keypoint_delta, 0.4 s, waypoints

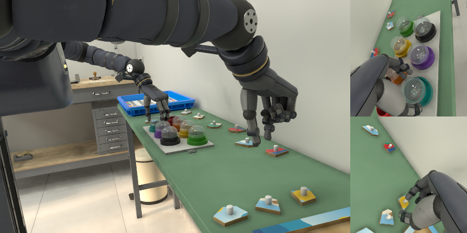R 148 164 505, 0 100 0, 74 0 67, 12, tips 15 28 124, 15 66 125, 7 44 74, -10 41 66, -21 39 60. L -91 249 1069, 0 100 0, -77 0 64, 60, tips 15 -9 125, 24 -84 126, 6 -84 125, -10 -40 63, -22 -40 56. Base. Camera 301, -2 22 97, 100 8 0

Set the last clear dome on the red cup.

R500500500497500497503500503t500500500i500500500m500500500r500500500l500500500 L502475509495500501505500499t500502500i500498500m500497500r500500503l501500503 B500500500
